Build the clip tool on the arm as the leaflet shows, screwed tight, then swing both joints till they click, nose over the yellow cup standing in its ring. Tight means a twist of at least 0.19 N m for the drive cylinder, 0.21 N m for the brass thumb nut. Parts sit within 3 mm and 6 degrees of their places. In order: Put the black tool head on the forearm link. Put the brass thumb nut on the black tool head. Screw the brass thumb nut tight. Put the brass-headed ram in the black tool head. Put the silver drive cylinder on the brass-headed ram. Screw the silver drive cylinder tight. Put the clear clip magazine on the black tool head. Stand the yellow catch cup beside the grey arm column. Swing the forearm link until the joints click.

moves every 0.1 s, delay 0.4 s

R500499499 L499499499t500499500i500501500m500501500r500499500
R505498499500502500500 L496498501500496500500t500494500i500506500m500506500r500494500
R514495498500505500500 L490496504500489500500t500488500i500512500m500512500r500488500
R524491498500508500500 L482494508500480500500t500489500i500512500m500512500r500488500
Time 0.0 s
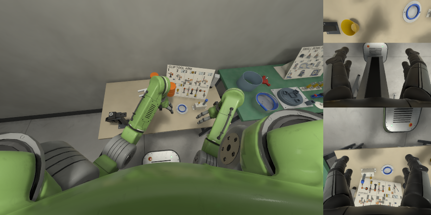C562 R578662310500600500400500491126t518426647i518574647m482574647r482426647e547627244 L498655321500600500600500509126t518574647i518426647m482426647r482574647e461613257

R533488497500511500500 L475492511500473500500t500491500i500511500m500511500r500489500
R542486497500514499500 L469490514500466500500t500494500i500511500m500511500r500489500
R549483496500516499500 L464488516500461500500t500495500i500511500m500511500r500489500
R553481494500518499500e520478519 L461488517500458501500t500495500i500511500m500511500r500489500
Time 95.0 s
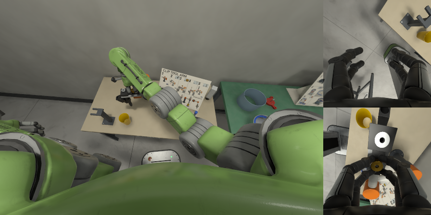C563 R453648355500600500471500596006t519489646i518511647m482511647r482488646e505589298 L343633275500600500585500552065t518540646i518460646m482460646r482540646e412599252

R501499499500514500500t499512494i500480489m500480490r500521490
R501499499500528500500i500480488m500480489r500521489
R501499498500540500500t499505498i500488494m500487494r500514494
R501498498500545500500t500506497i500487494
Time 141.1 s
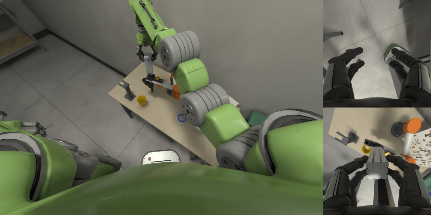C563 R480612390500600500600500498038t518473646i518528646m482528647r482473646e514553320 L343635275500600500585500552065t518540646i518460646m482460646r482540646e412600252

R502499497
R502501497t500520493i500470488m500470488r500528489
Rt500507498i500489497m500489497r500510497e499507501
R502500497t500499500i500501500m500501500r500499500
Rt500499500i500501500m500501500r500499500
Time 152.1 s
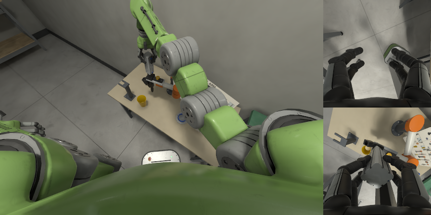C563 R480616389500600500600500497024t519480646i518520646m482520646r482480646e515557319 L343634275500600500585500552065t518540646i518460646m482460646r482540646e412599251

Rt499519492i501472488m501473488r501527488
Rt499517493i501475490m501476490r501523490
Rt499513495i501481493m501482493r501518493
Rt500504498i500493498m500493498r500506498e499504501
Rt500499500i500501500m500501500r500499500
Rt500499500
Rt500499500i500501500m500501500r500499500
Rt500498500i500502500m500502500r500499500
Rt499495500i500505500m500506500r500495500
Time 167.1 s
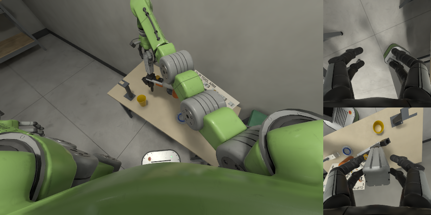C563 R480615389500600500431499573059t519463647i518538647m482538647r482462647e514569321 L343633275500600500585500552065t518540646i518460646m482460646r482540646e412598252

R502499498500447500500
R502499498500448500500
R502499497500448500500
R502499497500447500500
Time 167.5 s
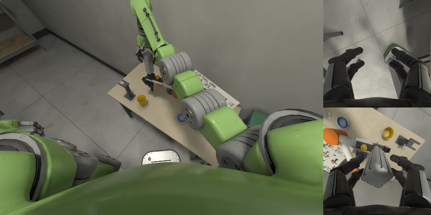C563 R480615389500600500400500504059t519463647i518538647m482538647r482462647e514571322 L343633275500600500585500552065t518540646i518460646m482460646r482540646e412598252

R502499498500447500500
R502499498500448500500
R502499498501456500500
R501499497501466500500
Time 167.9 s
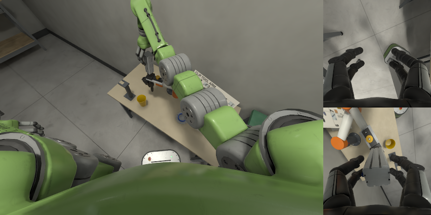C563 R480615389500600500425500434059t519463647i518538647m482538647r482462647e514573322 L343633275500600500585500552065t518540646i518460646m482460646r482540646e412598252

R501499497500480500500
hold
hold
hold
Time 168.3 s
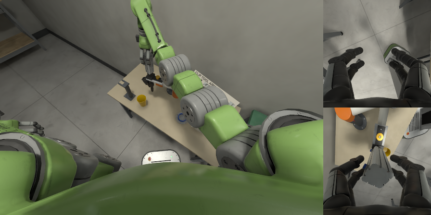C563 R480615389500600500485500401059t519463647i518538647m482538647r482462647e513574322 L343633275500600500585500552065t518540646i518460646m482460646r482540646e412598252

Rt500505500i500495500m500495500r500505500
hold
Rt500505500i500495500m500495500r500505500
Rt500505500i500495500m500495500r500505500
Rt500505500i500495500m500495500r500505500
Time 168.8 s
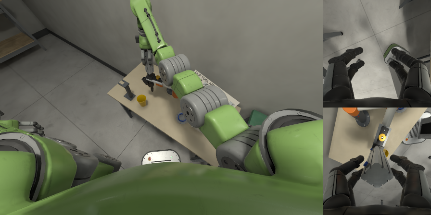C563 R480615389500600500496500400059t519463647i518538647m482538647r482462647e513574323 L343633275500600500585500552065t518540646i518460646m482460646r482540646e412598252

Rt500505500i500495500m500495500r500505500
Rt500505500i500495500m500495500r500506500
Rt500505500i500495500m500495500r500506500
Rt500505500i500495500m500495500r500506500
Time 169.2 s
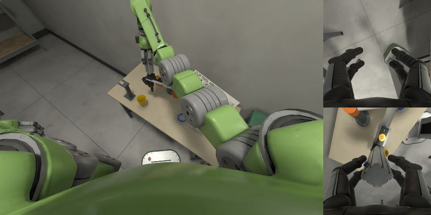C563 R480615389500600500496500400046t519470647i518532647m482532647r482468647e513574323 L343633275500600500585500552065t518540646i518460646m482460646r482540646e412598252

Rt500505500i500495500m500495500r500506500
Rt499500500i500495500m500495500r500506500
Rt500499500i500498500m500495500r500501500
Rt500510497i500487496m500487496r500514495
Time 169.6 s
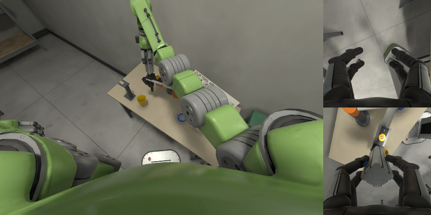C563 R480615389500600500496500400034t519476647i518526647m482526647r482475647e513574323 L343633275500600500585500552065t518540646i518460646m482460646r482540646e412598252

Rt500520492i500474489m500475489r500527488
R502499498t500521492i500474489m500475489r500528488
hold
Rt500518493
Rt499520492i500472488m500473488r500529487
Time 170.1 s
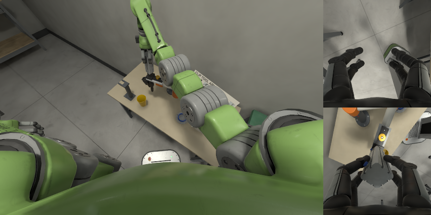C563 R480615389500600500496500400028t519478647i518522646m482521647r482478647e513574323 L343633275500600500585500552065t518540646i518460646m482460646r482540646e412598252

Rt499522490i500469485m500469485r500532484
hold
hold
Rt499518493i500474489m500474489r500527488
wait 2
R502498497501507500500
R502498497501520500500t499517493i500475490m500476490r500525489
R502498497500534500500
R502498497500545500500
R502498497500551501500t499519492i500472488m500472488r500529487
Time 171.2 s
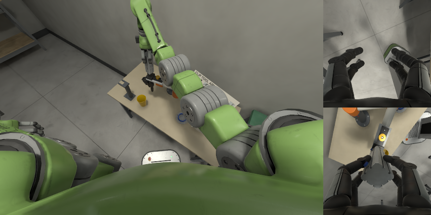C563 R480615389500600500495500400025t519480646i518521646m482520646r482480646e513574322 L343633275500600500585500552065t518540646i518460646m482460646r482540646e412598252

R502498497500554501500t499522490i500469485m500469485r500532484
R502498497500555500500t499524489i500466483m500466483r500535482
R502498498500554500500
R502498498500554500500
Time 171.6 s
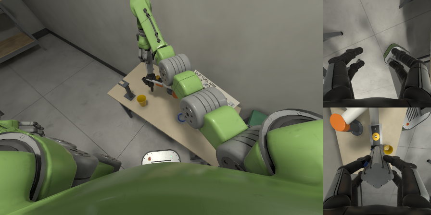C563 R480615389500600500445500416025t519480646i518521646m482520646r482480646e513573322 L343633275500600500585500552065t518540646i518460646m482460646r482540646e412598251

R502498497500554500500
R502498497501554500500
R502498497501554500500
R502498497500554500500
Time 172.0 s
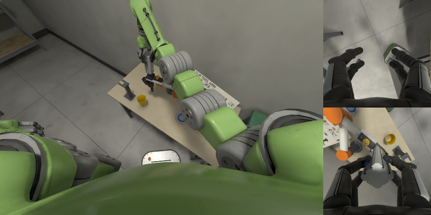C563 R480615389500600500402500480024t519481646i518521646m482520646r482481646e514570321 L343633275500600500585500552065t518540646i518460646m482460646r482540646e412598251

R502498498500554501500
R502498498500554501500
R502498498500555500500
R502498498500554500500
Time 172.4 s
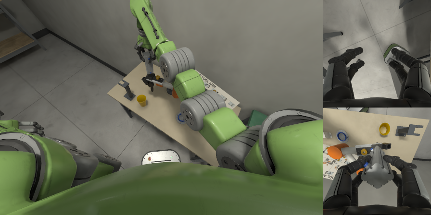C563 R480615389500600500417500555024t519481646i518521646m482520646r482481646e514566320 L343633275500600500585500552065t518540646i518460646m482460646r482540646e412598251

R502498498501554500500
R502498497501554500500
R502498497500554500500
R502498498500554501500
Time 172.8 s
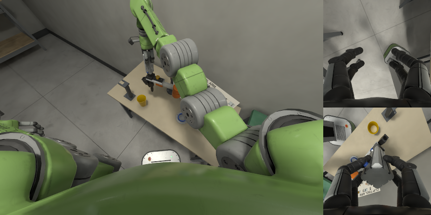C563 R480615389500600500481500598024t519481646i518521646m482520646r482481646e515559320 L343633275500600500585500552065t518540646i518460646m482460646r482540646e412598252

R502498498500555501500
R502498497500550500500
R502498497500541500500
R502498497501528500500
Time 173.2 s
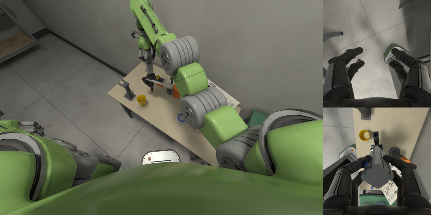C563 R480615389500600500556500583024t519481646i518521646m482520646r482481646e515557319 L343633275500600500585500552065t518540646i518460646m482460646r482540646e412598251

R502498497500514500500
Re498528504
Ri501466482m501466482r501533482e498528503
hold
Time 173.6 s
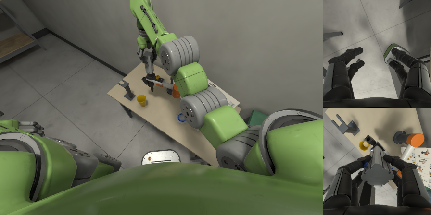C563 R480615389500600500595500532024t519481646i518521646m482520646r482481646e515557319 L343633275500600500585500552065t518540646i518460646m482460646r482540646e412598251

Re499530503
Rt500512495i500481493m500481493r500518493e500503500
Rt500499500i500499500m500499500r500501500
Ri500501500m500501500r500499500
Rt500499500i500502500m500501500r500499500
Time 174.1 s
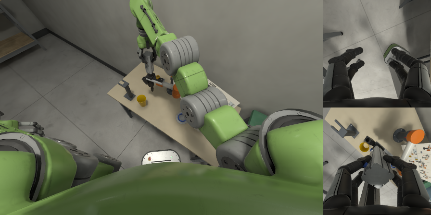C563 R480615389500600500596500527024t519481646i518521646m482520646r482481646e515557319 L343633275500600500585500552065t518540646i518460646m482460646r482540646e412598251

Rt500499500i500501500m500501500r500498500
Rt500498500i500501500m500501500r500498500
Rt499491500i500508500m500508500r500489500
Rt499485500i500515499m500516499r500482499
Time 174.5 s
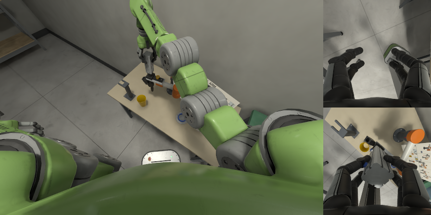C563 R480615389500600500596500527029t519478646i518523646m482522646r482480647e515557319 L343633275500600500585500552065t518540646i518460646m482460646r482540646e412598251

Ri500517499m500514499e500506500
Rt500493500i500508500m500508500r500492500
Ri500501500
Rm500500501r500501501
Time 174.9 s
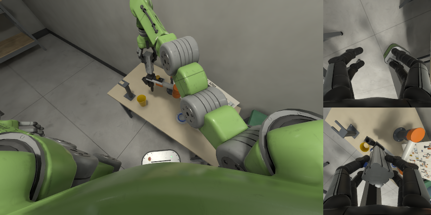C563 R480615389500600500597500525036t519475646i518526647m482525647r482476647e515557320 L343633275500600500585500552065t518540646i518460646m482460646r482540646e412598252

Rr500501500
Rm500499500
hold
hold
hold
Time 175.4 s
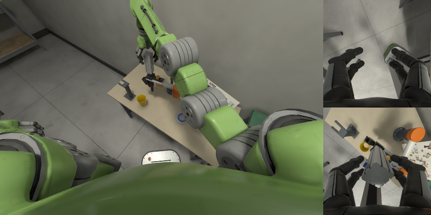C563 R480615389500600500597500525060t518463646i518538646m482538647r482462647e515558320 L343633275500600500585500552065t518540646i518460646m482460646r482540646e412598252

hold
hold
R502499499
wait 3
R502494497
R502487498
R501478498
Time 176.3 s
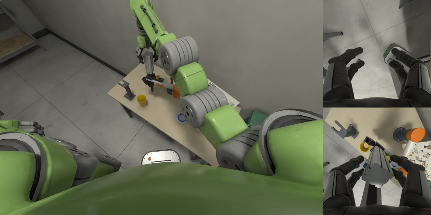C563 R480615390500600500597500525060t518463646i518538646m482537647r482462647e515557320 L343633275500600500585500552065t518540646i518460646m482460646r482540646e412598252

R502472498501499500500
R503467497501495499500
R505466496500489497500e495502505
R508472494500477492500e491510504
R510483493501466488500
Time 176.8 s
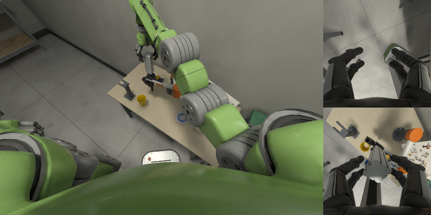C563 R480610390500600500597500525060t518463646i518538646m482537647r482462647e514554320 L343633275500600500585500552065t518540646i518460646m482460646r482540646e412598252

R511485492501462487500
R512487491500461487500
R512489490500461486500
R513491488499461485500
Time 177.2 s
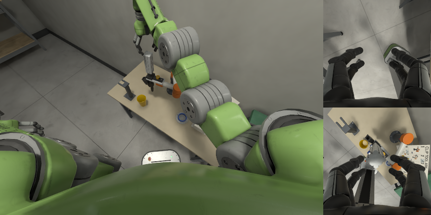C563 R482597389505600501591495542060t518463646i518538646m482537647r482462647e513552321 L343633275500600500585500552065t518540646i518460646m482460646r482540646e412598252

R514495485497461484500
R514499483496462484500e499515480
R515505480494463483500
R515509478493463481500
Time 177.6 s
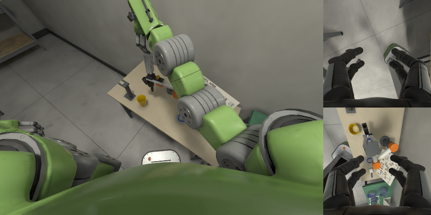C563 R486592387521597510552480583060t518463646i518538646m482537647r482462647e510556317 L343633275500600500585500552065t518540646i518460646m482460646r482540646e412598252

R516514475492464479500
R516517472490465479500
R517521469489466478500
R518525468488467477500
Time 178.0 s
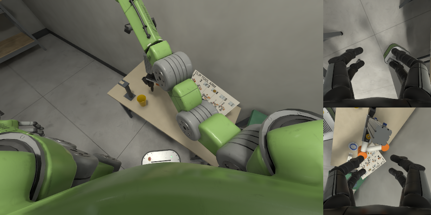C563 R492591381533592522495479598060t518463646i518538646m482537647r482462647e510564308 L343633275500600500585500552065t518540646i518460646m482460646r482540646e412598252

R517528468487469475500e511534466
R517529469486470475500
R516531469485471474500
R515534469484472473500e514538468
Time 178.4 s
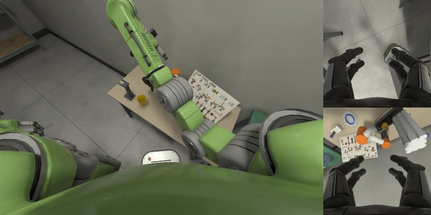C563 R498597371545583532443500582060t518463646i518538646m482537647r482462647e513579296 L343633275500600500585500552065t518540646i518460646m482460646r482540646e412598252

R514535469482473472500
R514536470481474472500
R514537471481476471500
R514539471481478470500
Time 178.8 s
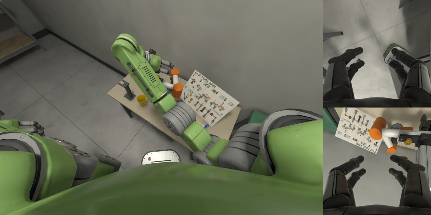C563 R505609358556572541419537546060t518463646i518538646m482537647r482462647e518596282 L343633276500600500585500552065t518540646i518460646m482460646r482540646e412598252

R516541471480479470500
R518542472480481470500
R520544473479482469500
R522545474478484469500
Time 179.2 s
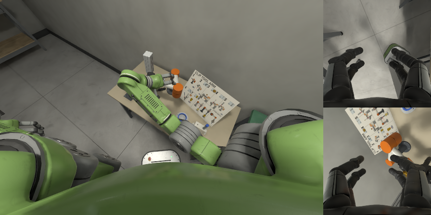C562 R510623346566558548433574501060t518463646i518538646m482537647r482462647e526610269 L343633276500600500585500552065t518540646i518460646m482460646r482540646e412598252

R526547475477486469500
R529549475476487468500
R531551476476489468500
R533552476477491468500
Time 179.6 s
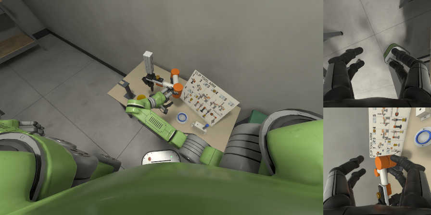C562 R517640335573542554476590463060t518463646i518538646m482537647r482462647e536619258 L343633276500600500585500552065t518540646i518460646m482460646r482540646e412598253

R535553477477492468500
R536552478477492468500
R533548480479493471500
R529541482482494475500
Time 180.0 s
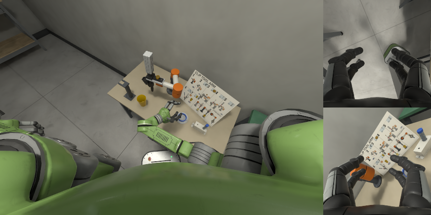C562 R529660325578525558526571434060t518463646i518538646m482537647r482462647e544625251 L343633276500600500585500552065t518540646i518460646m482460646r482540646e411598253

R523533486485496480500
R517524490489497486500
R509512494494498493500
R504504497
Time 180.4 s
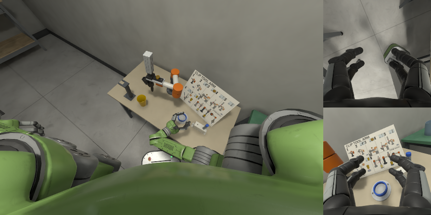C562 R543681317579507561558527423060t518463646i518538646m482537647r482462647e548630249 L343633276500600500585500552065t518540646i518460646m482460646r482540646e411598253

hold
hold
hold
hold
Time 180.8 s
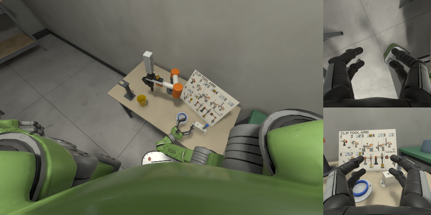C562 R550692312576499565565501424060t518463646i518538646m482537647r482462647e547634250 L343633276500600500585500552065t518540646i518460646m482460646r482540646e411598253

R500500500
R500501501
hold
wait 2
B501499495
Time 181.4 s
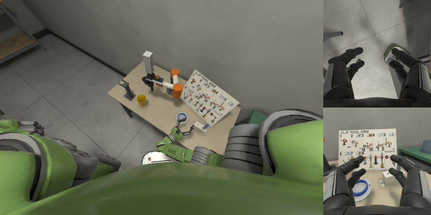C562 R550692312576500565565501424060t518463646i518538646m482537647r482462647e547634249 L343633276500600500585500552065t518540646i518460646m482460646r482540646e411598253

B504497482
R501500500 B508494464
B512491449
B514490440
B514489439
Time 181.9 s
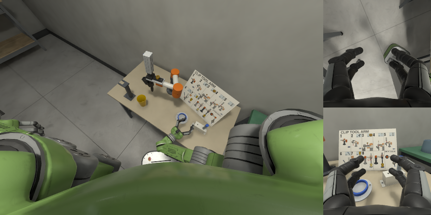C562 R550692313576500565565501424060t518463646i518538646m482537647r482462647e547634250 L343633276500600500585500552065t518540646i518460646m482460646r482540646e412598253

B512491447
B509493461
B505497479
hold
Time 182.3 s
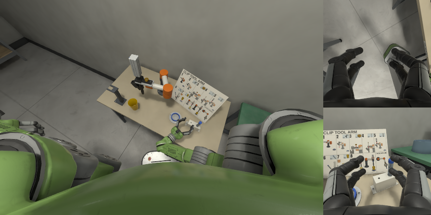C562 R550692313576500565565501424060t518463646i518538646m482537647r482462647e548634250 L343633276500600501585500552065t518540646i518460646m482460646r482540646e412598253

hold
hold
hold
hold
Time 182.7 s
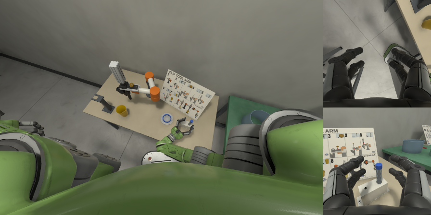C563 R549692312576500565565501424060t518463646i518538646m482537647r482462647e546634248 L343632275499600500585501552065t518540646i518460646m482460646r482540646e410598251

hold
hold
hold
hold
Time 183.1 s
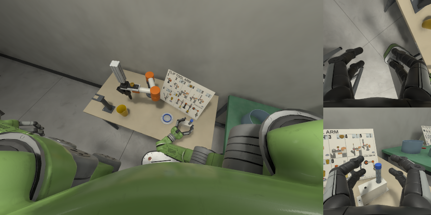C562 R550692313576500565565501424060t518463646i518538646m482537647r482462647e547634251 L343633276500600501585500552065t518540646i518460646m482460646r482540646e412598253

R501505498t500504500i500496500m500496500r500504500e491497505
R501512498t500505500i500495500m500495500r500505500
R501519499m500495500r500505500
R502523499499500500500t500505500i500495500m500495500r500505500
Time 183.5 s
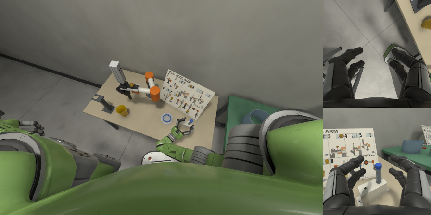C563 R550692313576500565565501424060t518463646i518538646m482537647r482462647e547634249 L343633276500600500585500552065t518540646i518460646m482460646r482540646e411598252

R502521498t500504500i500495500m500495500r500505500
R501516498t500501500i500499500m500499500r500501500
R501509498t500505499i500492499m500491498r500509498
Rt500501500i500498500m500499500r500501500
